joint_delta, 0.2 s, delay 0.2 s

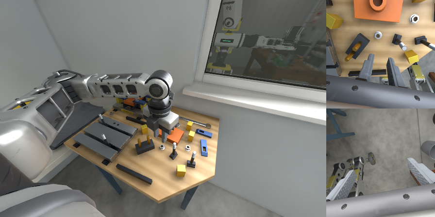R joints 117 101 -94 125 -81 111 -150, 269 -419 206, 0 0 -100, -7 -100 0, 110. L joints 83 48 -80 125 89 -97 63, 345 157 125, -1 0 -100, -24 -97 0, 28. Torso joints 430. Base. Camera 118 37 456, 71 34 -61, 43 -90 0

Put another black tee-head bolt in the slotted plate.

R500500500501501500501500 L498381488428476500509500 B500500500
